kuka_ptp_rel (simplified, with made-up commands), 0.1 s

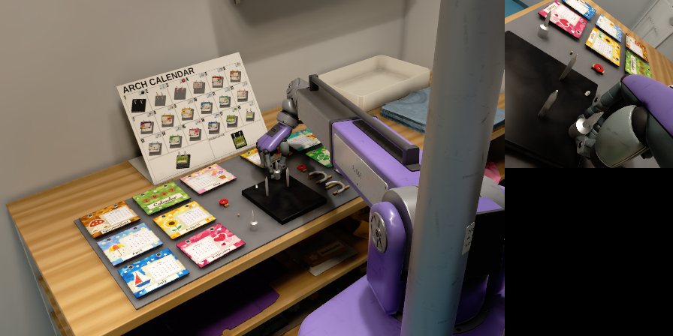R joints 29 82 282 34 -99 -107, 700 -245 41, -9 3 -100, 17 98 1, 2, tips 14 37 121, 24 61 122, 5 46 120, -8 29 64, -17 31 56. Torso joints 687. Base. Camera -244 536 785, 69 -51 -51, -63 -78 -6

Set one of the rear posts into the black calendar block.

PTP_REL {A1 0.27, A2 -0.09, A3 -7.1, A4 0.74, A5 2.21, A6 3.02}
GRIP(0.0)
